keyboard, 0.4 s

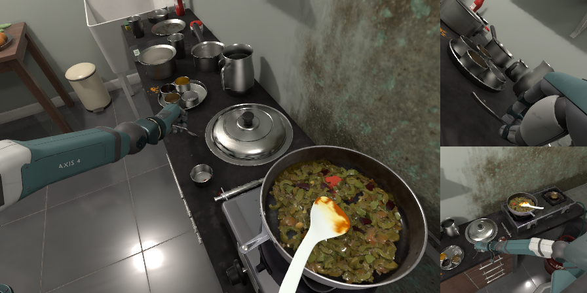R -175 547 580, 21 91 36, 37 -42 83, 0, tips 15 39 123, 21 52 124, 5 51 123. Camera 589, -7 74 66, 100 10 0

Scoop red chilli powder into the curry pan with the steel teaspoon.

> a2 f21 w1 thumb 0 1 1 middle 0 1 1
